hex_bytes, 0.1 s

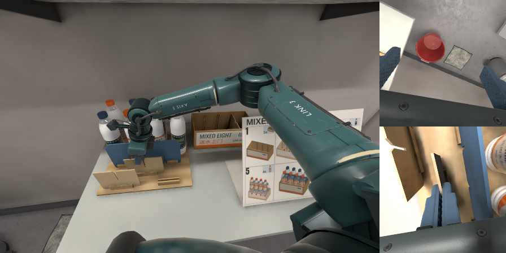R -184 414 324, -26 97 -2, -10 -1 99, 2. L -457 185 -3, 0 100 0, -93 0 -36, 110. Base. Head -21 39. Camera 515, 0 63 78, 100 0 0

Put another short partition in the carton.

81B800768800800800FFF800800800800800800000800800800800800
